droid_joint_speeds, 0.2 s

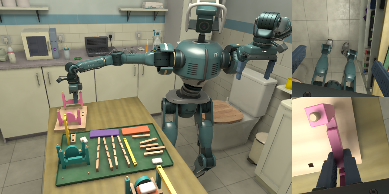R joints 104 128 -100 72 -99 88 -150, 37 -741 79, 0 0 -100, -100 -9 0, 12. L joints 135 12 -112 67 -46 98 -130, 477 62 406, 0 0 -100, 0 -100 0, 110. Torso joints 412. Base. Camera 1202 -458 691, -88 11 -45, 11 99 4

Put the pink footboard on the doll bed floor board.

[0.04, 0.00, -0.15, -0.01, -0.02, -0.14, 0.01, 1.00, 0.00, 0.00, 0.00, 0.00, 0.00, 0.00, 0.00, 0.00, 0.000, 0.000, 0.000, 0.00]
